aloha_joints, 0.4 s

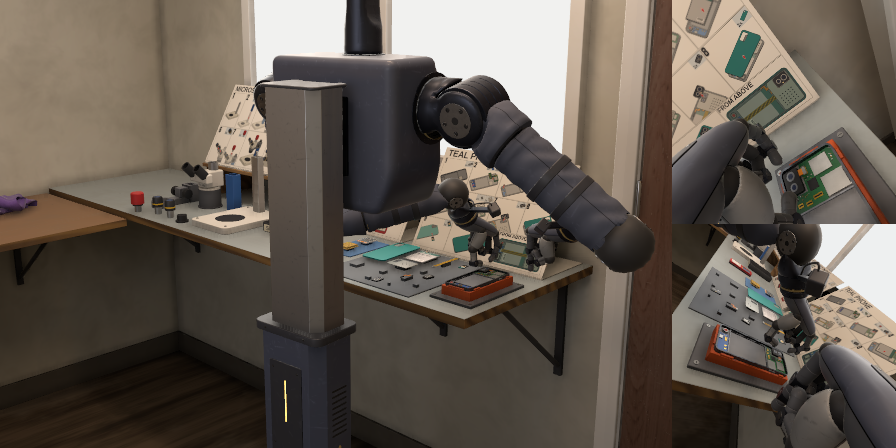R joints 11 53 -34 111 87 -41 -47, 436 -156 922, 13 30 -95, 39 86 32, 0, tips 21 44 80, 18 48 125, 6 43 74, -10 40 66, -22 39 60. L joints 22 9 -45 96 -4 -76 44, 524 18 868, 3 -1 -100, -100 6 -3, 18, tips 17 -24 107, 17 -70 108, 6 -43 73, -10 -39 63, -22 -39 58. Torso joints 800. Base. Camera -1155 -1012 1479, 72 65 -25, 67 -75 -1
[0.376, 0.153, -0.787, 1.673, -0.072, -1.324, 0.768, 0.19, 0.017, -0.024, 0.107, 0.017, -0.070, 0.108, 0.006, -0.043, 0.073, -0.010, -0.039, 0.063, -0.022, -0.039, 0.058, 0.200, 0.931, -0.597, 1.934, 1.523, -0.720, -0.824, 0.00, 0.021, 0.044, 0.080, 0.018, 0.048, 0.125, 0.006, 0.043, 0.074, -0.010, 0.040, 0.066, -0.022, 0.039, 0.060, 0.800, 0.000, 0.000, 0.000]

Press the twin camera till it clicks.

[0.378, 0.152, -0.785, 1.678, -0.069, -1.332, 0.765, 0.18, 0.017, -0.024, 0.107, 0.017, -0.069, 0.108, 0.006, -0.043, 0.074, -0.010, -0.039, 0.066, -0.021, -0.039, 0.059, 0.200, 0.931, -0.597, 1.934, 1.523, -0.720, -0.824, 0.00, 0.021, 0.044, 0.080, 0.018, 0.048, 0.125, 0.006, 0.043, 0.074, -0.010, 0.040, 0.066, -0.022, 0.039, 0.060, 0.800, 0.000, 0.000, 0.000]
